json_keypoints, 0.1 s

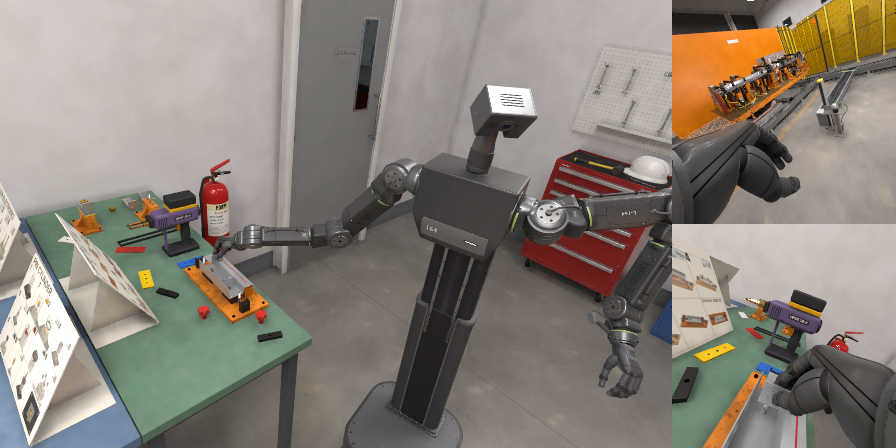R 327 -756 127, 30 -33 -90, -34 -91 22, 0, tips 12 34 104, 20 44 106, 5 45 105, -8 36 47, -18 35 43. L 189 480 224, 37 -16 -91, -76 -61 -20, 18, tips 12 -24 105, 17 -55 105, 3 -54 105, -10 -55 102, -23 -56 92. Base. Camera 1192 229 1009, -76 -44 -49, -55 83 10
{"right": {"points": [290.7, -716.7, 234.4, 330.2, -746.8, 124.7, 323.4, -765.1, 129.1], "thumb": [12.2, 34.3, 104.4], "index": [20.0, 43.8, 105.8], "middle": [4.7, 44.6, 105.2], "ring": [-8.3, 36.1, 47.2], "little": [-18.4, 34.8, 42.8]}, "left": {"points": [144.3, 499.6, 333.4, 174.2, 468.3, 219.9, 203.2, 491.6, 227.4], "thumb": [12.2, -24.0, 104.6], "index": [17.5, -54.8, 105.2], "middle": [3.0, -54.4, 105.1], "ring": [-10.5, -55.0, 102.0], "little": [-22.8, -56.2, 92.0]}, "base": [0.0, 0.0, 0.000]}

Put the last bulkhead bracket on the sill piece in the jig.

{"right": {"points": [295.4, -723.4, 215.7, 335.3, -754.9, 106.6, 328.3, -773.1, 111.1], "thumb": [13.5, 48.2, 99.2], "index": [17.9, 35.6, 102.6], "middle": [4.3, 37.8, 101.2], "ring": [-8.4, 35.9, 47.0], "little": [-18.1, 34.8, 42.7]}, "left": {"points": [144.1, 500.0, 333.2, 173.9, 468.4, 219.7, 203.2, 492.0, 227.4], "thumb": [12.2, -24.1, 104.6], "index": [17.4, -54.9, 105.8], "ring": [-10.4, -55.3, 102.0], "little": [-22.8, -56.3, 92.1]}, "base": [0.0, 0.1, 0.000]}
